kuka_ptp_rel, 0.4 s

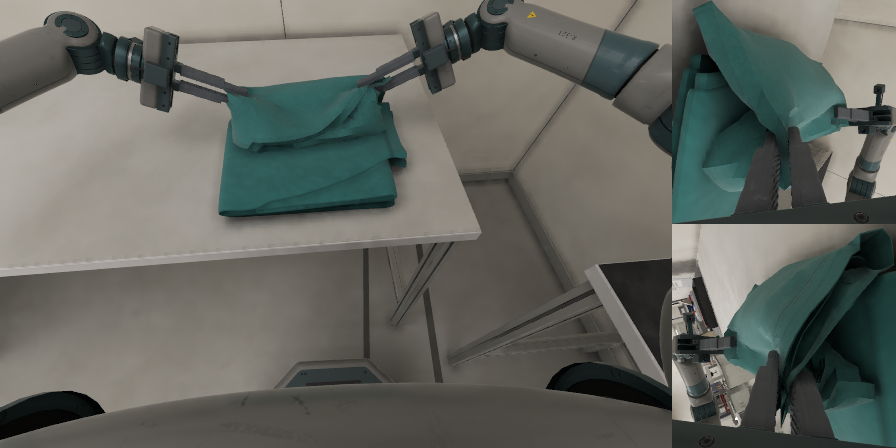R joints 82 41 -85 79 -37 58 39, 695 -92 120, -3 89 -45, -37 -43 -82, 11. L joints 81 52 -85 86 143 -55 40, 676 164 120, 6 -89 -45, 41 -38 83, 10. Torso joints 582. Base. Head -3 57. Camera 126 -3 493, 54 -3 -84, -5 -100 0

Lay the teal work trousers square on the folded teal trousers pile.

R: PTP_REL {A1 -1.13, A2 -2.93, A3 2.38, A4 -6.75, A5 -0.19, A6 3.79, A7 -8.62}
R: GRIP(6.6)
L: PTP_REL {A1 -1.60, A2 -2.97, A3 2.71, A4 -5.69, A5 -0.22, A6 -2.70, A7 -7.99}
L: GRIP(5.6)
